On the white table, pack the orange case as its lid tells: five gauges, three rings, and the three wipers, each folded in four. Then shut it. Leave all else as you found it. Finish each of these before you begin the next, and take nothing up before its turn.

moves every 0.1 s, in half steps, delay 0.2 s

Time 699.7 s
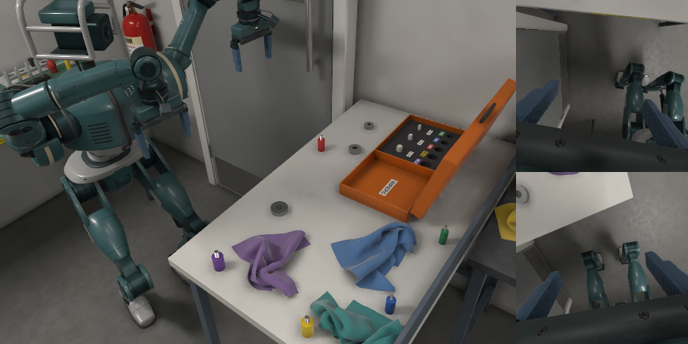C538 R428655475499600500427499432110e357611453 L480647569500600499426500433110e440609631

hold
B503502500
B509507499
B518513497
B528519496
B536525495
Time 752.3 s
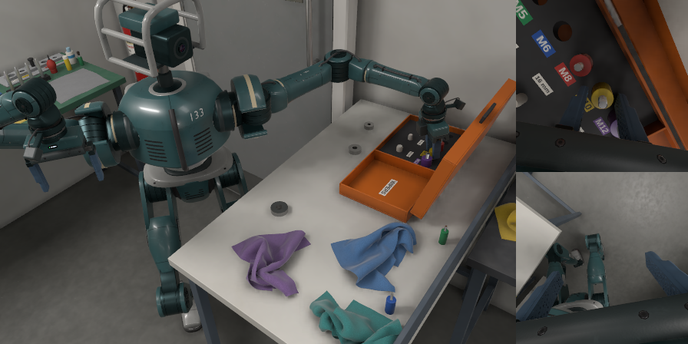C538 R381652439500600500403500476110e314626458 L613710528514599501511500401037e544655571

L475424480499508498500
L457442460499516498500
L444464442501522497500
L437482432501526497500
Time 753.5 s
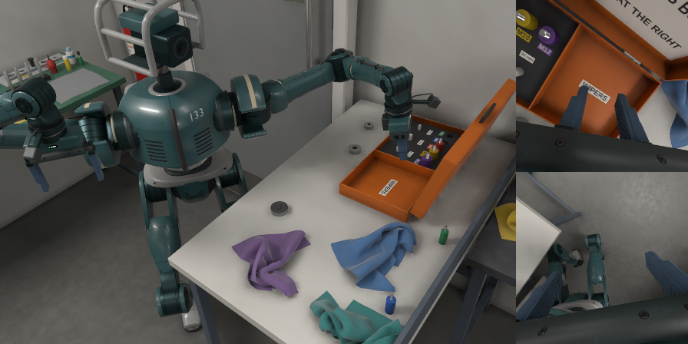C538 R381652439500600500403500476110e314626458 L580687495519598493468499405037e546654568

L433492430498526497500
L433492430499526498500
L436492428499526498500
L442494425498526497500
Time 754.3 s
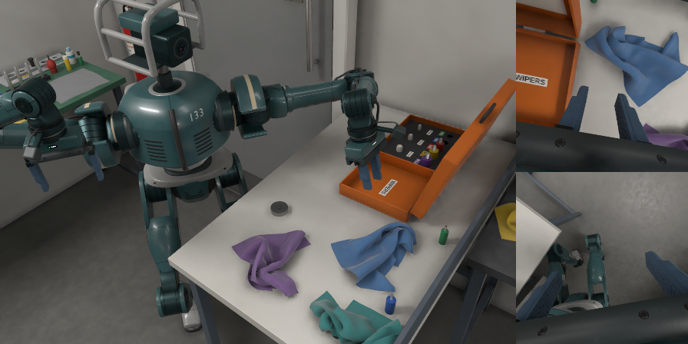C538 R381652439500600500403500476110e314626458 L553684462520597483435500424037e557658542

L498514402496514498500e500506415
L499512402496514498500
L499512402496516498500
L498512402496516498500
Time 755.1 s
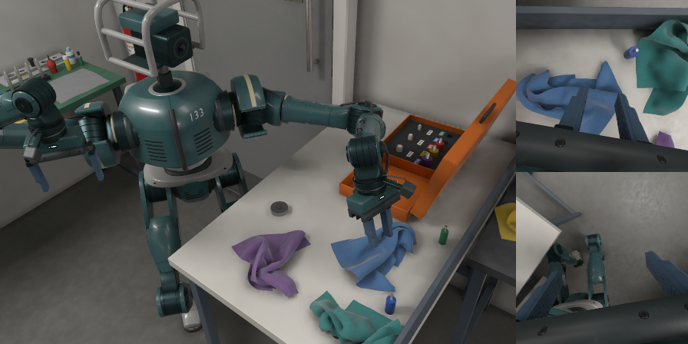C538 R381652439500600500403500476110e314626458 L551690419518595475419500441037e554663504

L500508427496510498500
L501504453496506498500
L502502478497504499500
L501500493
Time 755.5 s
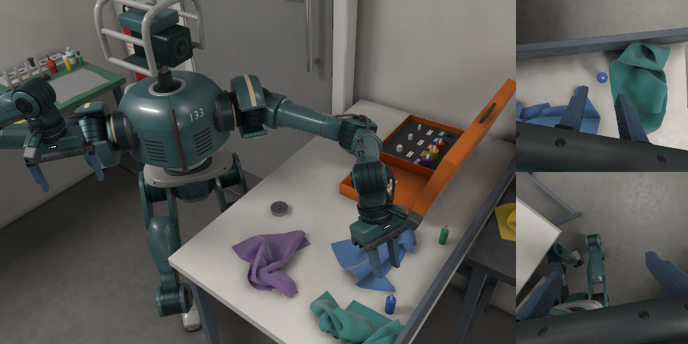C538 R381652439500600500403500476110e314626458 L551692401518594472414500448037e547664489

L502498499
hold
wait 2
L502514499500500500496e503498505
L505528497
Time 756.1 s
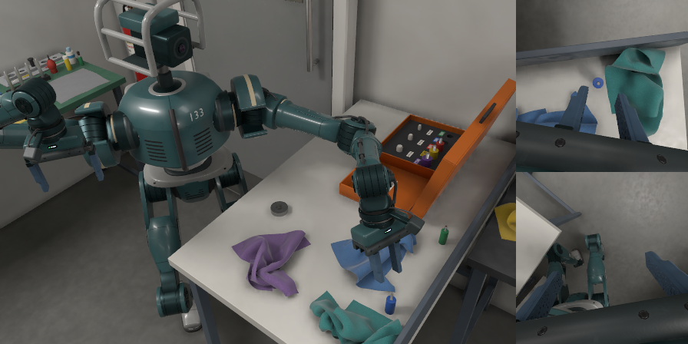C538 R381652439500600500403500476110e314626458 L551692399517594470414500449037e546664487

L508538493
L508548493
L506552494
L506552494
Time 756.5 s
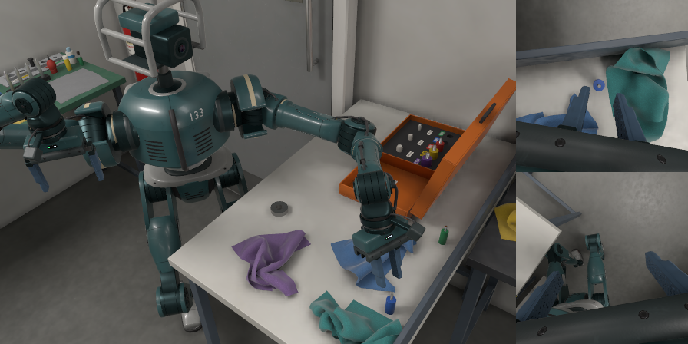C538 R381652439500600500403500476110e314626458 L552697398517594470414500449033e546665487

L504552495
L503550498
L503536498
L502524499
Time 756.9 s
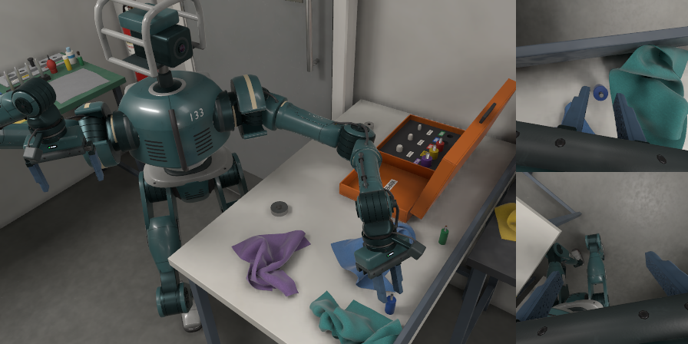C538 R381652439500600500403500476110e314626458 L553709397517594471414500449033e546670488

L500512500
L500504500
hold
hold
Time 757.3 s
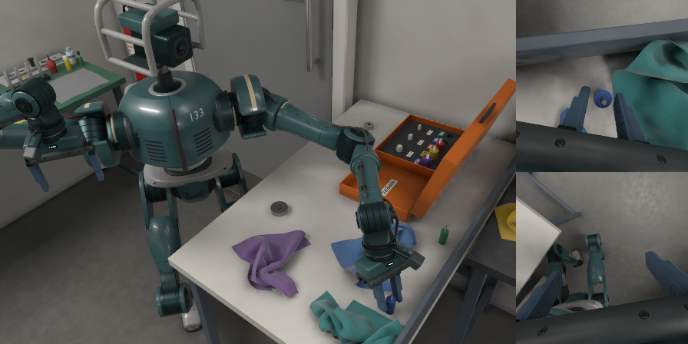C538 R381652439500600500403500476110e314626458 L554715397517594471414500449033e546672488

L500498500500500500477
hold
L500500500
hold
hold
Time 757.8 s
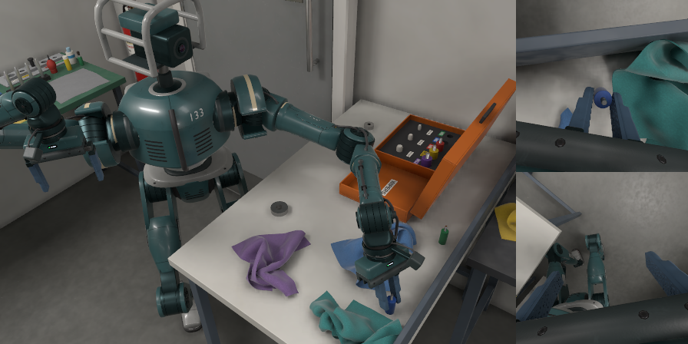C538 R381652439500600500403500476110e314626458 L554714397517594470414500449020e546672488

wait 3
L495476503
L491448508
L486424512
L486412520e508464507
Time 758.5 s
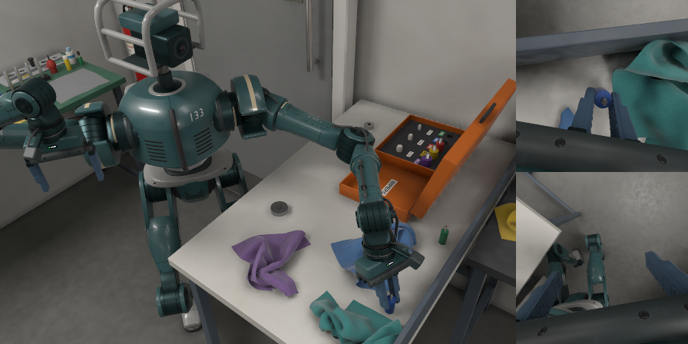C538 R381652439500600500403500476110e314626458 L553713397517594471414500449020e546671488

L486418540500496500500e517466527
L488434564500490500500
L494458584500486500500
L499476595500484500500
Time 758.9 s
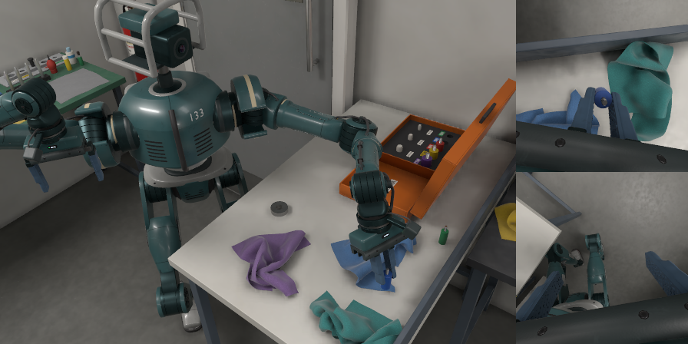C538 R381652439500600500403500476110e314626458 L550695402518594470414500448020e548665491

L498484598501484502500
L497484600501484502500
L497484600503484501500
L499484599503484501500
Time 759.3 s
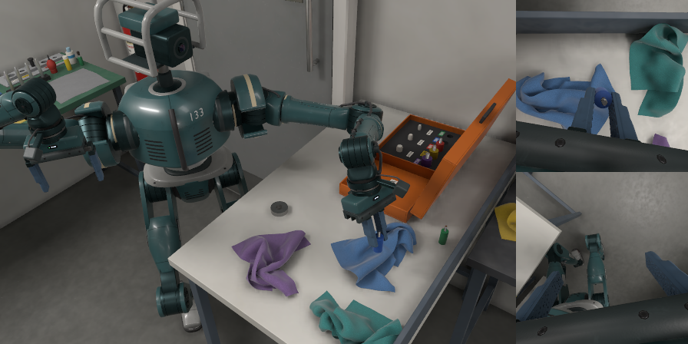C538 R381652439500600500403500476110e314626458 L549688422521594472421500439020e555663506

L499484599500484500500
L500484601500484500500
L503486599501484502500
L510486600501484502500
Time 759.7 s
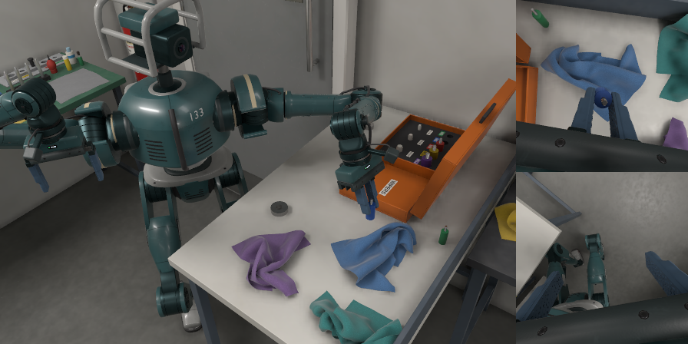C538 R381652439500600500403500476110e314626458 L549684444525594475429500430020e558661524

L526492595503482501500
L541496589503480501500
L555500581500480500500e473490591
L565500578500482500500
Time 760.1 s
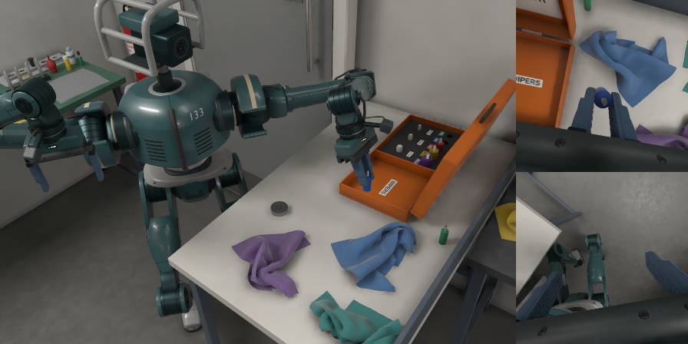C538 R381652440500600500403500476110e314626458 L551681465527594478438500422020e556657545

L567502577500482500500
L567502577500480500500
L566502575500480500500
L566502575502480499500e467498551
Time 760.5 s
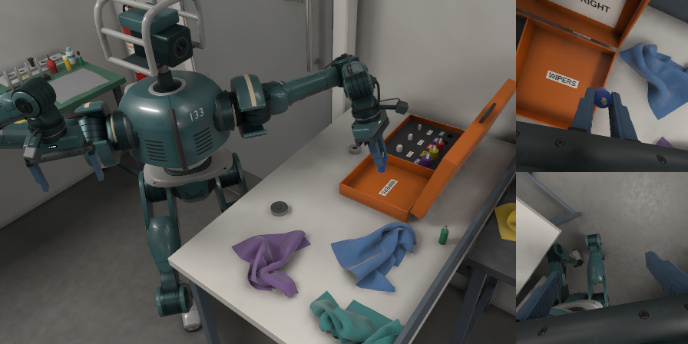C538 R381652439500600500403500476110e314626458 L565682483530594482450500414020e549655564

L566502575502480499500e471504542
L566502575500482500500
L566502575500482500500
L566502575501480497500
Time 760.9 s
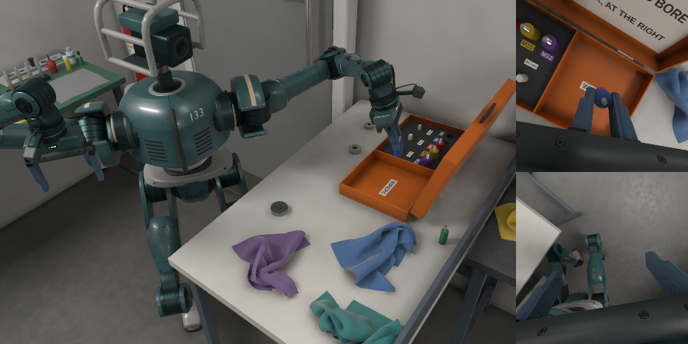C538 R381652439500600500403500476110e314626458 L579682500532594487463500407020e542654575

L566502575501480497500
L566500575500480500500
L565502578500480500500
L566502575502482499500e496504505
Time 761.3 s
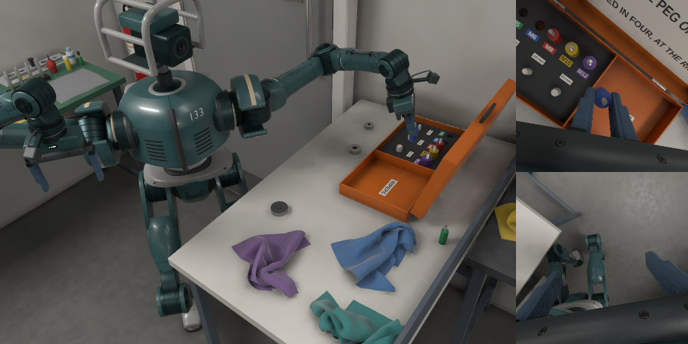C538 R381652439500600500403500476110e314626458 L594683517534594492477500403020e536653582

L566502575502482499500
L565502574500480500500
L565504574499480498500
L565510567501482497500
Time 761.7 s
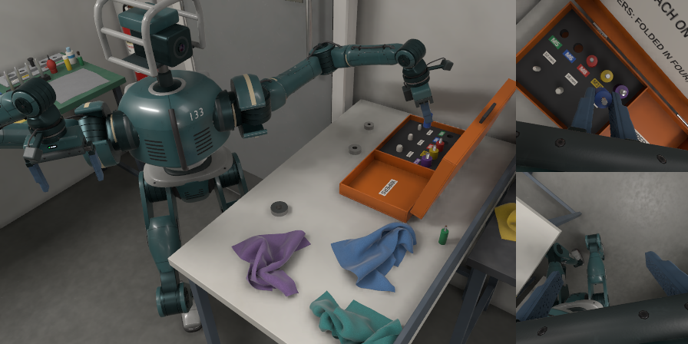C538 R381652439500600500403500476110e314626458 L608683534534594497491500400020e535654583

L562536541502486499500
L555558508502492499500
L538556490
L522540485
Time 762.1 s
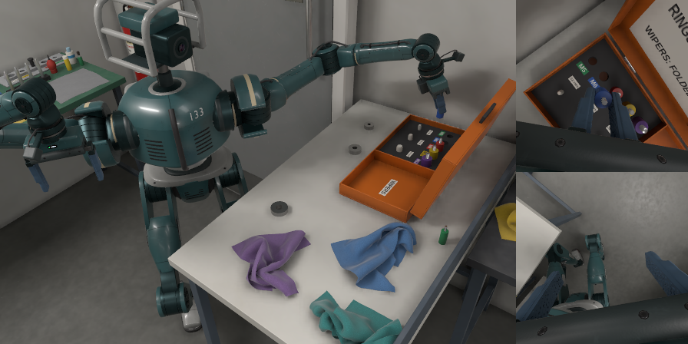C538 R381652440500600500403500476110e314626458 L622687547534594501505500400020e538653580

L510518490
hold
L499500498
hold
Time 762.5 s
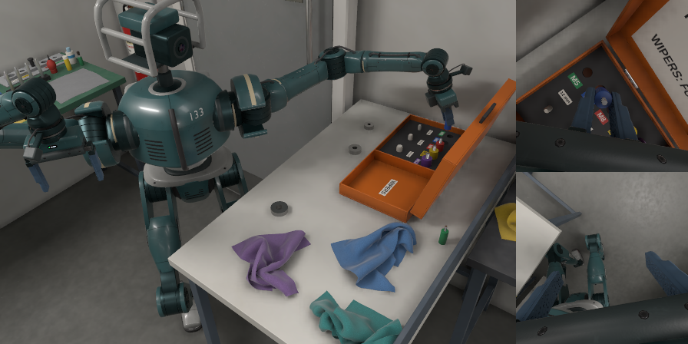C538 R381652439500600500403500476110e314626458 L628696546535594502506500400020e541655576

hold
L500504500
L500510500
L499512498
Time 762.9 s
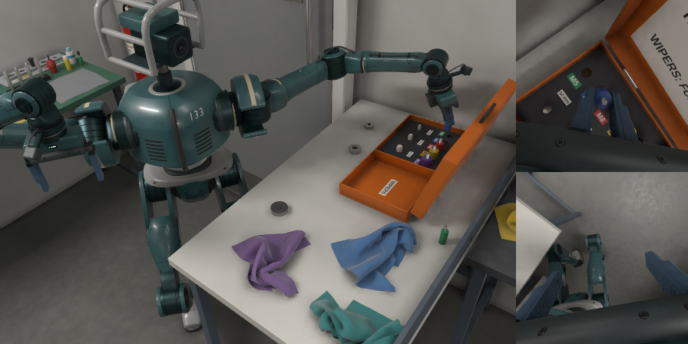C538 R381652439500600500403500476110e314626458 L628696545535594502506500400020e541655576

L499510498
L500510500
L500512500
L500512500
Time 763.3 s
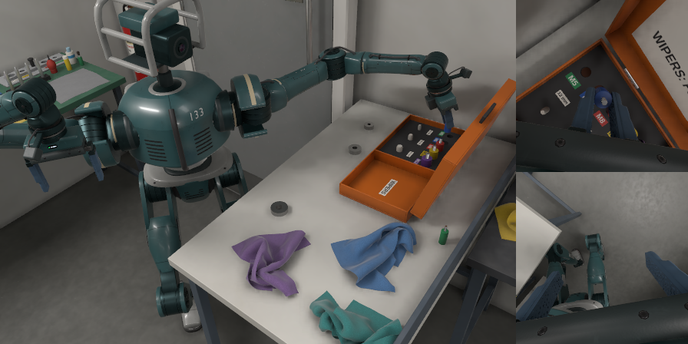C538 R381652439500600500403500476110e314626458 L628698545535594502506500400020e541655576

L497510499
L497510499
L500512500498500501500
L500512500
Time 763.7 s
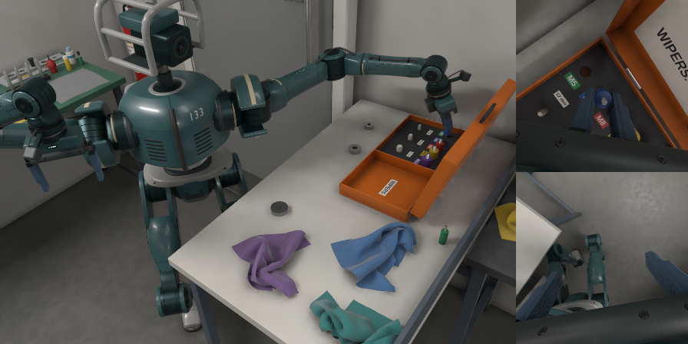C538 R381652439500600500403500476110e314626458 L628701545535594502506500400020e541656577

L500510500
L500510500
L500512500
L499512498
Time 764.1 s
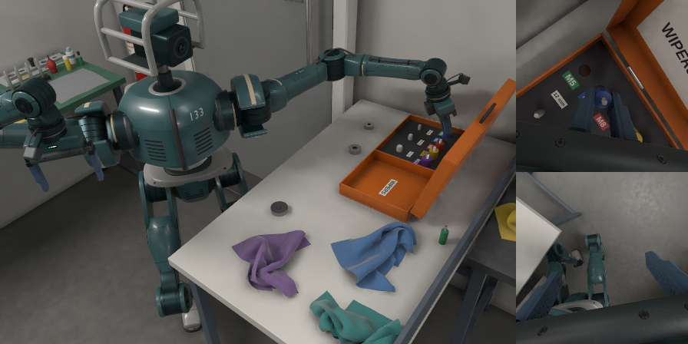C538 R381652439500600500403500476110e314626458 L628704545534594501506499400020e541656577

L499510498
L498510501
L500512500
L500512500
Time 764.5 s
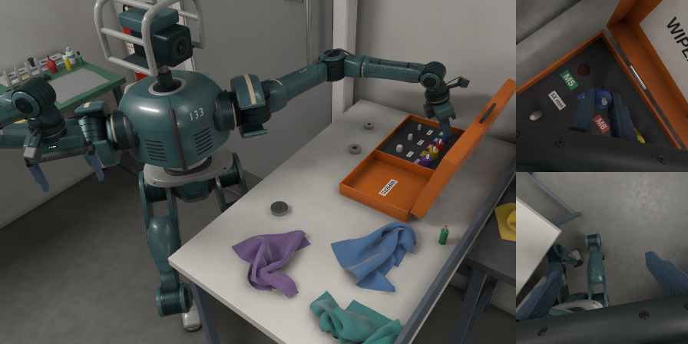C538 R381652439500600500403500476110e314626458 L628706545535594501506499400020e541657577

L500510500
L500510500
L500510500
L499512498
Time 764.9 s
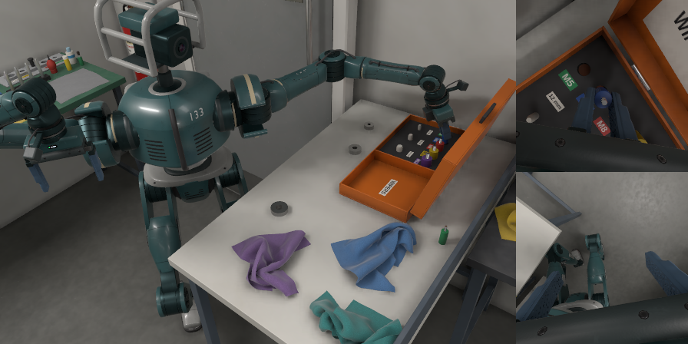C538 R381652439500600500403500476110e314626458 L628709545535594501506499400020e541657577

L499512498
L500510500
L500510500
L500512500
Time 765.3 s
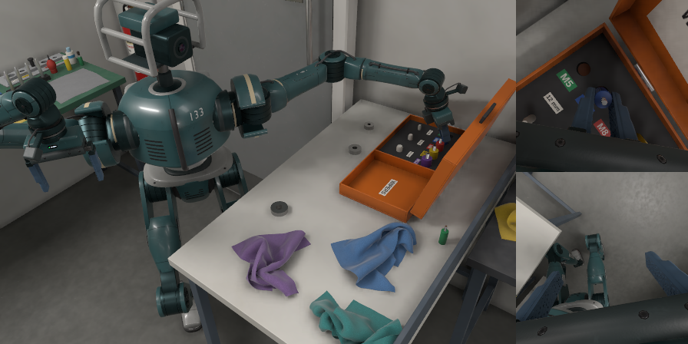C538 R381652439500600500403500476110e314626458 L628711545535594502506500400020e541658577

L499510498
L499508498
L499508498
L500500500
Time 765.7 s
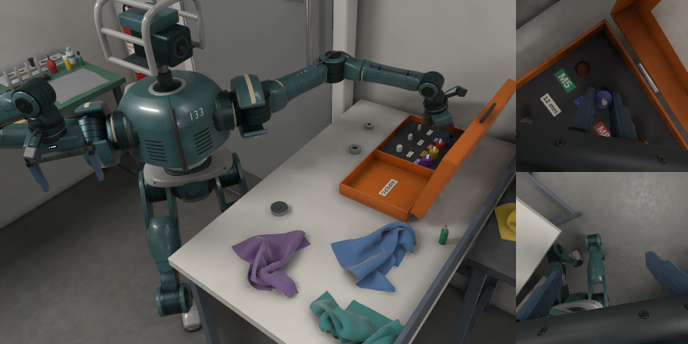C538 R381652439500600500403500476110e314626458 L628713545535594502506500400020e541658577

hold
hold
hold
hold
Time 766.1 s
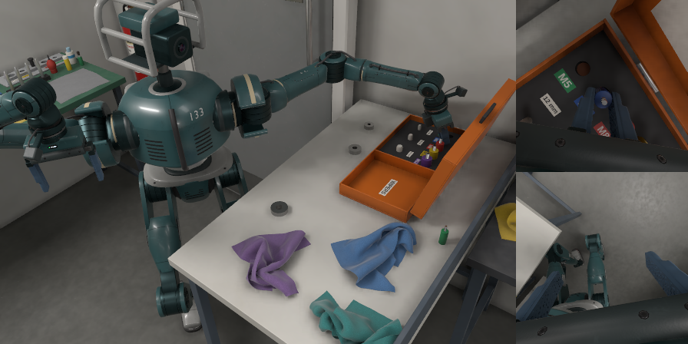C538 R381652439500600500403500476110e314626458 L628713545535594502506499400020e541658577

hold
L499500498500500500512
hold
hold
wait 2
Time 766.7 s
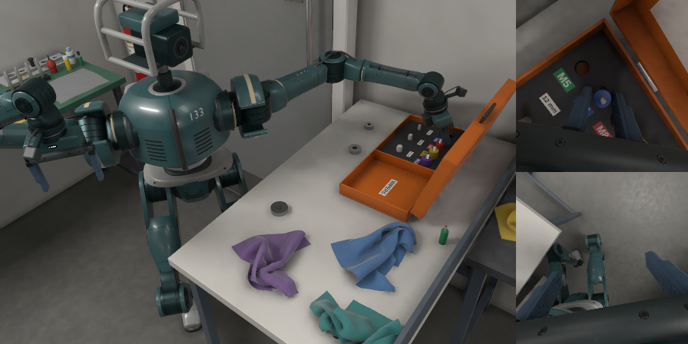C538 R381652439500600500403500476110e314626458 L627713545535594502506499400032e541658577

hold
L496478505
L492452507
L487430510
L483420507501500502500
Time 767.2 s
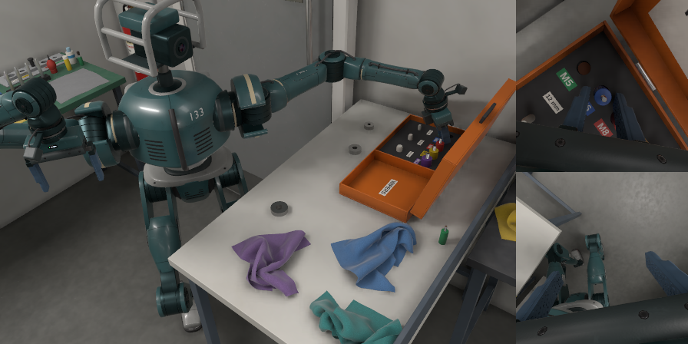C538 R381652439500600500403500476110e314626458 L627710545535594501506499400032e540658577

L471424489
L457438469500502504500
L448462449501504506500
L445486435499506507500
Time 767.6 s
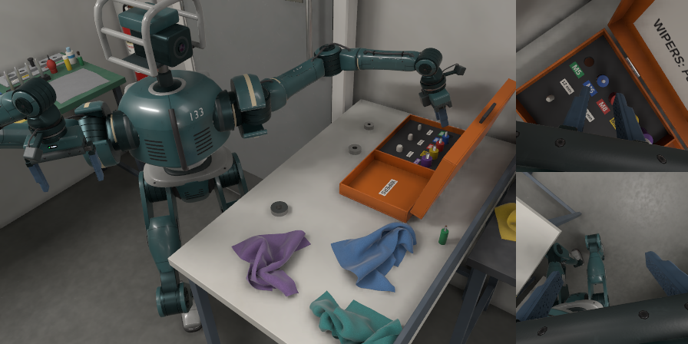C538 R381652439500600500403500476110e314626458 L621694544534594502506500400032e538654579

L443498427500506509500
L444500429500504509500e510508490
L443498427499504507500
L443498427499506507500
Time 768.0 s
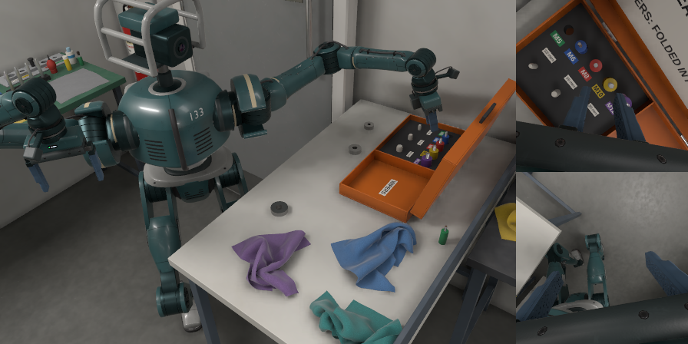C538 R381652439500600500403500476110e314626458 L609690530528596501502501400032e538652579

L441498428500506509500
L442498430500506509500
L444498429499506507500
L443498427499506507500
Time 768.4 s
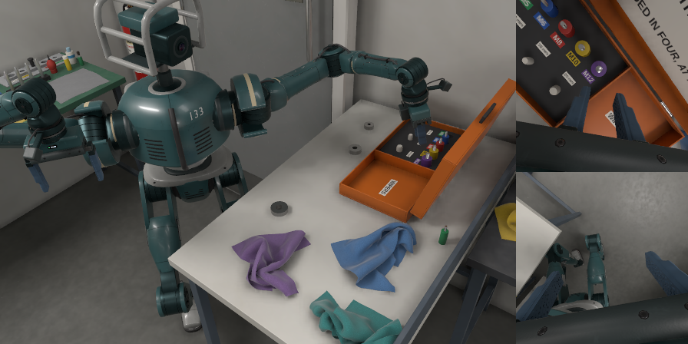C538 R381652439500600500403500476110e314625458 L596690514523597500498501400032e541653575

L443498427499504507500
L443498427499504507500
L447498427499504507500
L451500425500500504500
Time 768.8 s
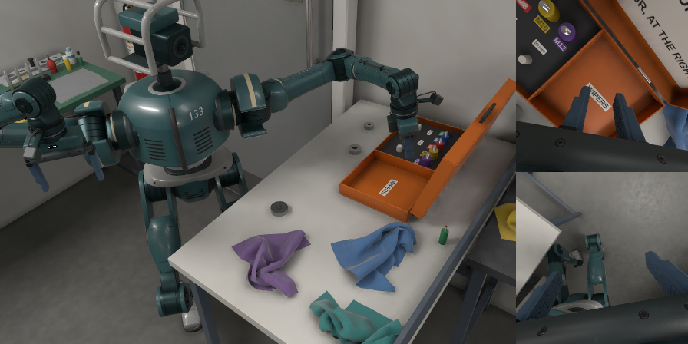C538 R381652439500600500403500476110e314625458 L584689498518598499494500400032e547653568

L456502422501496502500
L459504420499492498500
L461506419499490498500
L463506418499488498500
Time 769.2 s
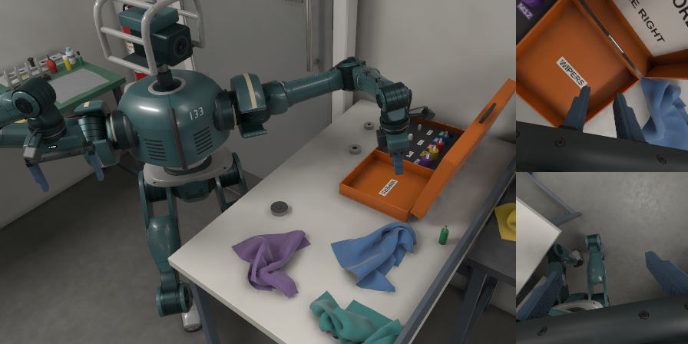C538 R381652439500600500403500476110e314625458 L573689481516599500495501400032e553655555

L464504417501488497500
L463504418500490496500
L465506418498490497500
L471506420498488497500
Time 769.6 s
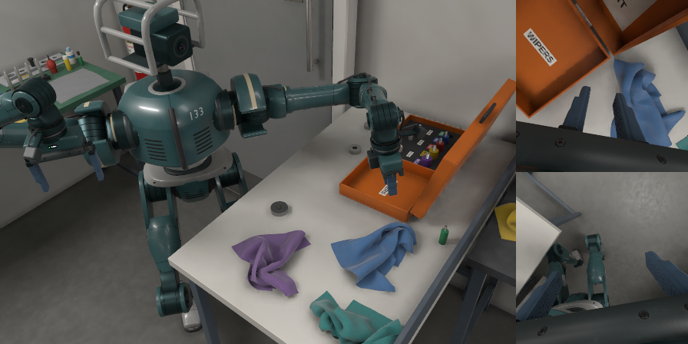C538 R381652439500600500403500476110e314625458 L565690463517598502504501400032e558659536

L489510432502484495500
L508514449504478491500
L523514468505474488500e492500454
L531514478505472488500e493498467
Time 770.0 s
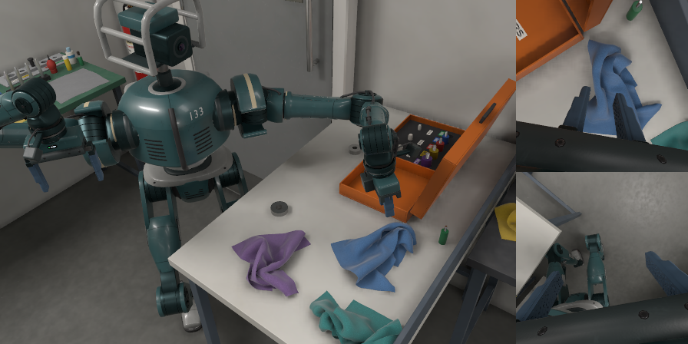C538 R381652439500600500403500476110e314625458 L561692447521598504515501401032e557663517

L538514486505470488500e494494473
L541516488505470488500e493494472
L543514487505470488500e491496468
L541514488505472488500e490498466
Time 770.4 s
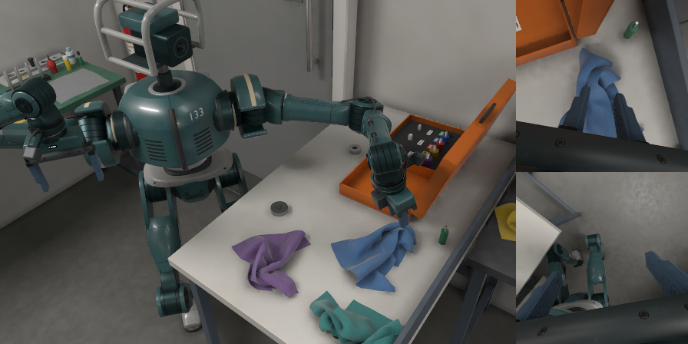C538 R381652439500600500403500476110e314626458 L568695443527595514537503407032e556662508

L541514488506472485500
L541516488506472485500
L541516488505472488500
L540514489505472488500
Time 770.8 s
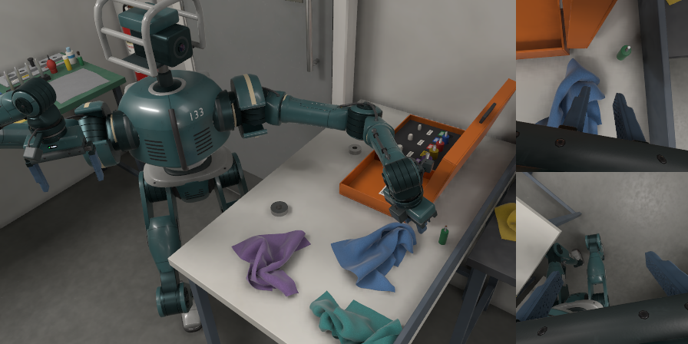C538 R381652439500600500403500476110e314626458 L577699440531592525557503418032e553662501

L531510489504478491500
L521508493503486494500
L510504497500494496500
L503500501499498498500
